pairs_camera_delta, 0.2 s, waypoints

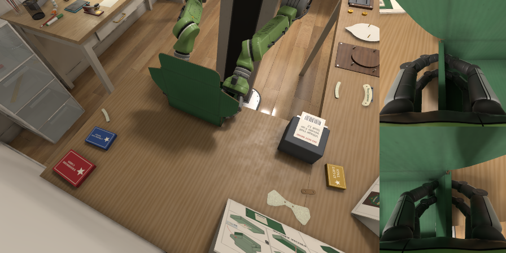R -64 -127 821, -21 82 54, -87 -40 27, 15, tips 18 -14 145, 18 17 145, -18 16 145, -18 -20 145. L 129 -45 750, -38 91 16, -85 -42 32, 3, tips 18 6 145, 18 -13 144, -18 -12 145, -18 7 143. Base. Camera 1463, -6 -52 -85

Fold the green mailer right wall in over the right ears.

R: position x=+0 y=+0 z=+1 rotation rx=-0.5 ry=+1.1 rz=-0.7 grip=-15 thumb thumb_x=+0 thumb_y=+16 thumb_z=-7 index index_x=+0 index_y=-20 index_z=-8 middle middle_x=+0 middle_y=-21 middle_z=-9 ring ring_x=+0 ring_y=+16 ring_z=-5 | L: position x=+1 y=+2 z=+3 rotation rx=-0.8 ry=-0.5 rz=+0.2 grip=-3 thumb thumb_x=+0 thumb_y=-20 thumb_z=-12 index index_x=+0 index_y=+25 index_z=-14 middle middle_x=+0 middle_y=+29 middle_z=-17 ring ring_x=+0 ring_y=-22 ring_z=-13 | base forward=+0 left=+0 turn_left=+0.0
